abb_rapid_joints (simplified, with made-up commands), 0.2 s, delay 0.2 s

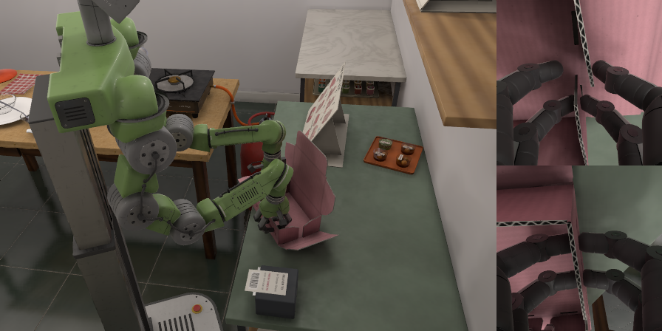R joints -14 -22 52 71 54 -127 -120, 423 -76 39, -3 15 -99, -100 -2 3, 0, tips 18 -8 130, 18 6 131, -18 9 131, -18 -6 130. L joints -14 -17 73 36 37 -113 -39, 488 97 43, 1 0 -100, 0 100 0, 25, tips 18 18 147, 18 -22 145, -18 -7 146, -18 7 147. Torso joints 774. Base. Camera 81 -1069 1098, 21 77 -61, 96 -29 -4
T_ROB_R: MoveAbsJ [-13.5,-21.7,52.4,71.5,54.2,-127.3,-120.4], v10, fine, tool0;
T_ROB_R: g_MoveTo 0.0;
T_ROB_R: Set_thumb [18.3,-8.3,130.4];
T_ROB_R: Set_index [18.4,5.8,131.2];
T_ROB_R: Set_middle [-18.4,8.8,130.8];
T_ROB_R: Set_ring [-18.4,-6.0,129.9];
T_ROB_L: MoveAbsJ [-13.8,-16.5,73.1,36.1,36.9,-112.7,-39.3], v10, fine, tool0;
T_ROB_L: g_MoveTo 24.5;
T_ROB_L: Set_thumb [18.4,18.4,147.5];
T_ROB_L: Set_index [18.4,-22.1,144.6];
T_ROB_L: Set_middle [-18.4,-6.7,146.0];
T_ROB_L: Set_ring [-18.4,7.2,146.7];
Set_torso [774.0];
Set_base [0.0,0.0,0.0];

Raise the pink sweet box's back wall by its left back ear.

T_ROB_R: MoveAbsJ [-13.3,-21.5,52.3,71.3,54.2,-126.9,-120.2], v10, fine, tool0;
T_ROB_R: g_MoveTo 0.4;
T_ROB_R: Set_thumb [18.4,5.8,120.4];
T_ROB_R: Set_index [18.4,-16.3,115.2];
T_ROB_R: Set_middle [-18.4,-16.2,110.8];
T_ROB_R: Set_ring [-18.4,17.3,108.1];
T_ROB_L: MoveAbsJ [-13.8,-15.7,72.4,35.4,36.9,-112.5,-39.5], v20, fine, tool0;
T_ROB_L: g_MoveTo 0.0;
T_ROB_L: Set_thumb [18.4,4.6,144.8];
T_ROB_L: Set_index [18.4,-0.3,136.3];
T_ROB_L: Set_middle [-18.4,6.1,140.2];
T_ROB_L: Set_ring [-18.4,-5.4,141.4];
Set_base [0.0,-0.2,0.0];
